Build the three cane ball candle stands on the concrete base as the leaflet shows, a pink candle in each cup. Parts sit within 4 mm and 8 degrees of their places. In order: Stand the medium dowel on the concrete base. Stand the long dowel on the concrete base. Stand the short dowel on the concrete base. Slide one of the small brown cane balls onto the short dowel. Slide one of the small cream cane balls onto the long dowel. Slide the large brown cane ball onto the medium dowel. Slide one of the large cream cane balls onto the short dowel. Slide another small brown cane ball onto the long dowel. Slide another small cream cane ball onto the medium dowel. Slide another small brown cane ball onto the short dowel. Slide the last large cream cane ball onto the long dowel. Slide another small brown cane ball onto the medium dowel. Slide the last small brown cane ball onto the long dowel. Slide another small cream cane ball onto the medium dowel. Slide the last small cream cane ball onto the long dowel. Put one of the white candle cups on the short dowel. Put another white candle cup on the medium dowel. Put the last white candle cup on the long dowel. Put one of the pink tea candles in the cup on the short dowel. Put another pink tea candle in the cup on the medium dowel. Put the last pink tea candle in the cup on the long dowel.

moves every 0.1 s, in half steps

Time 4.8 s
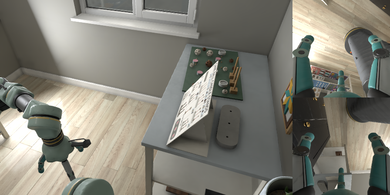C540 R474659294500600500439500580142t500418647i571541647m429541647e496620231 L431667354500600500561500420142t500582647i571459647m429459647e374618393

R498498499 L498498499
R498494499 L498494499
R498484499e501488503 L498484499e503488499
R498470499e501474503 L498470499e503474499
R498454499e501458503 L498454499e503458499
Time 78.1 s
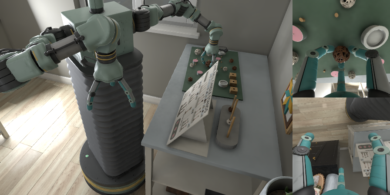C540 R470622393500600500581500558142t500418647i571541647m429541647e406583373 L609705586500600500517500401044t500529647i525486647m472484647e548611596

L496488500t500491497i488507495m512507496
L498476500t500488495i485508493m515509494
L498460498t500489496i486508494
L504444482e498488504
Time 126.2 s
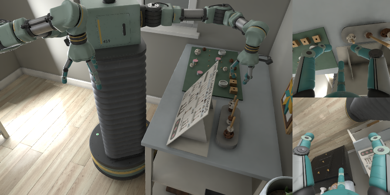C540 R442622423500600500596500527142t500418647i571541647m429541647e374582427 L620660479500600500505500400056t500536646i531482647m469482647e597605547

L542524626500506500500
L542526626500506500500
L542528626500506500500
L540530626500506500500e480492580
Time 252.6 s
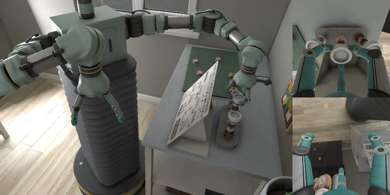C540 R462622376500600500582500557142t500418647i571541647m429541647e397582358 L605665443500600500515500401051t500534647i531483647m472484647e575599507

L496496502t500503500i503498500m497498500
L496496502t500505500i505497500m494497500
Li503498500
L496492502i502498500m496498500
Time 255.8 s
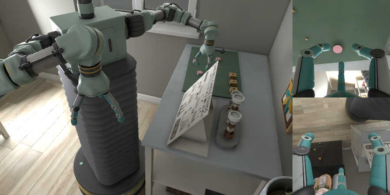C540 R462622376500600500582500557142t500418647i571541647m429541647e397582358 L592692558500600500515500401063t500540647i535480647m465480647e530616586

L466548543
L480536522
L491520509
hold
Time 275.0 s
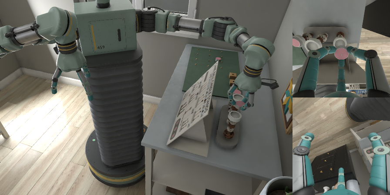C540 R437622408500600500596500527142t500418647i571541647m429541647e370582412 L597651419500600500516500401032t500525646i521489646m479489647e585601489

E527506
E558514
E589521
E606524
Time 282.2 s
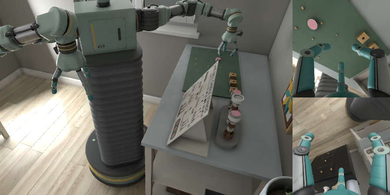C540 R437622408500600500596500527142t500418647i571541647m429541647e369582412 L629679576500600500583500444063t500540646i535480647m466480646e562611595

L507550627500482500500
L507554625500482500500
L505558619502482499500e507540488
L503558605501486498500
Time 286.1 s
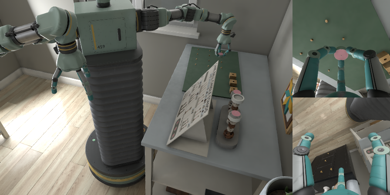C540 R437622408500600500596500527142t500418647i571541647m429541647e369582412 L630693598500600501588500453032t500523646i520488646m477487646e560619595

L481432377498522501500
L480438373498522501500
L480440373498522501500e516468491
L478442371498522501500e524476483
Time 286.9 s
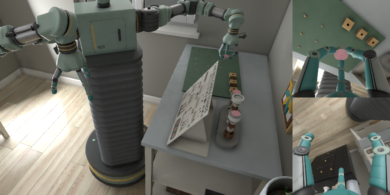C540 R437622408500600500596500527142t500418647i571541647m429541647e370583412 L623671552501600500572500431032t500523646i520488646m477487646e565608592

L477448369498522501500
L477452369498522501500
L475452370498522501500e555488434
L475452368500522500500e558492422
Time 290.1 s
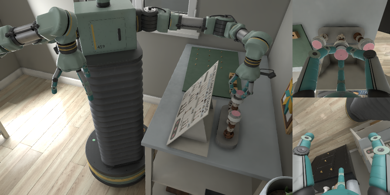C540 R437622408500600500596500527142t500418647i571541647m429541647e369582412 L606656443500600500516500401033t500523646i520488647m477487646e592607511

hold
L499498502
hold
hold
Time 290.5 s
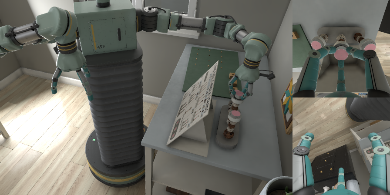C540 R437622408500600500596500527142t500418647i571541647m429541647e369582412 L606657443500600500516500401033t500523646i520488647m477487646e592608512

L496502501
L496506501
L496510501
L496508501
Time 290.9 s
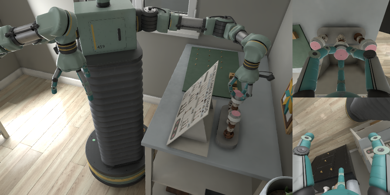C540 R437622408500600500596500527142t500418647i571541647m429541647e369582412 L606659443500600500516500401033t500523646i520488647m477487646e592608512

hold
hold
hold
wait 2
L497498503
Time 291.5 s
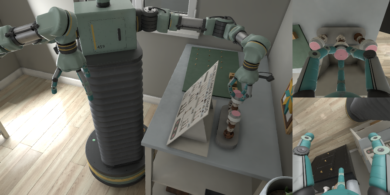C540 R437622408500600500596500527142t500418647i571541647m429541647e369582412 L605659443500600500516500401033t500523646i520488647m477487646e592609512

hold
hold
L497496503t500495498i493503497m507504498
Lt500498499i498501499m502501499
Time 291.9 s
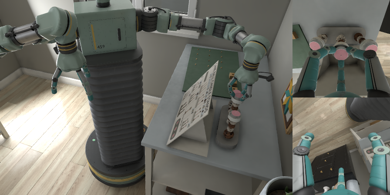C540 R437622408500600500596500527142t500418647i571541647m429541647e369582412 L605659443500600500516500401033t500523646i520488647m477486646e592609512

L497494503t500501500i501500500m499500500
Lt500502500i502499500m498499500
Lt500503500i503498500m497499500
Lt500504500i504498500m497498500
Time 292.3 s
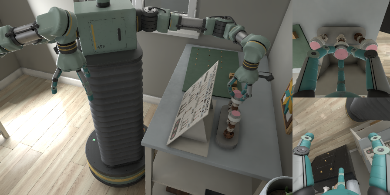C540 R437622408500600500596500527142t500418647i571541647m429541647e369582412 L605659443500600500516500401037t500526646i522487647m475485646e592609512

Lt500509500i508496500m493496500
L498492501m496498500
L498482501
L496468501
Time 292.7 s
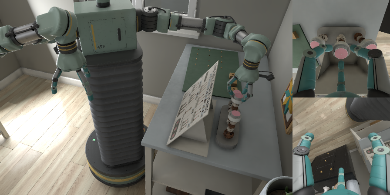C540 R437622408500600500596500527142t500418647i571541647m429541647e369582412 L605658443500600500516500401052t500534646i530483647m470483646e592608512

L496436501
L496408501
L496392501
L497398503
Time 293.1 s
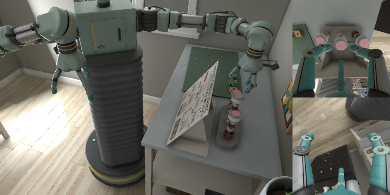C540 R437622408500600500596500527142t500418647i571541647m429541647e369582412 L605643443500600500516500401053t500535646i530483647m470483646e592603510

L497420503
L499444502
L498470501
hold
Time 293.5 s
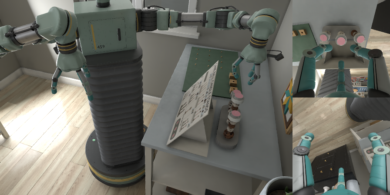C540 R437622408500600500596500527142t500418647i571541647m429541647e369582412 L605635443500600500516500401053t500535646i530483647m470483646e591597509

hold
hold
L497496503
hold
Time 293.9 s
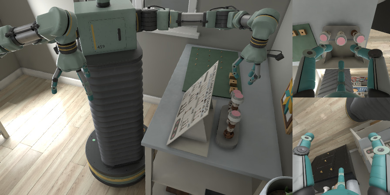C540 R437622408500600500596500527142t500418647i571541647m429541647e369582412 L605635443500600500516500401053t500535646i530483647m470483646e591597509

hold
hold
hold
hold
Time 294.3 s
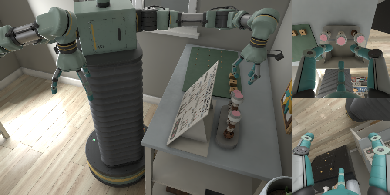C540 R437622408500600500596500527142t500418647i571541647m429541647e369582412 L605635443500600500516500401053t500535646i530483647m470483646e591597509

done
